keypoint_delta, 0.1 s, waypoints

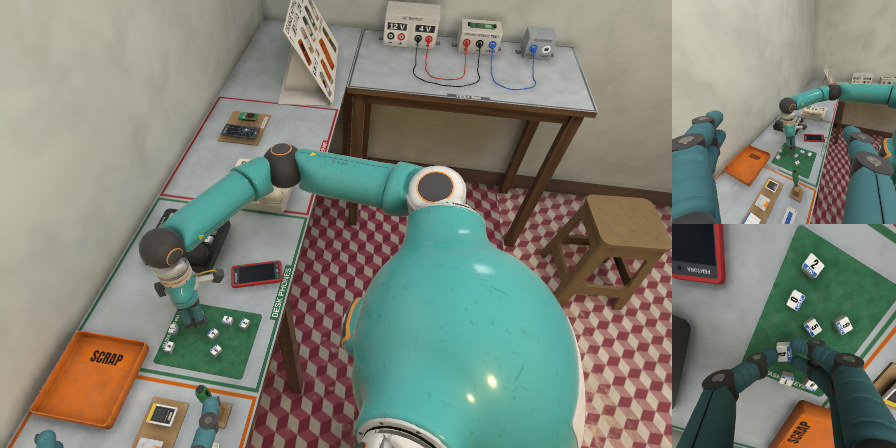R -297 829 434, 1 100 0, 31 -1 -95, 12, tips 0 -15 145, 12 14 147, -12 15 147. L -200 458 110, -31 17 93, 95 14 29, 126, tips 0 75 145, 12 -74 147, -12 -74 147. Base. Camera 879, 0 77 64, 100 0 0

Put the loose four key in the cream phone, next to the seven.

R512462573508500485507499512t500505498i500497499m500496499 L500500500500500501500500500 B500501500
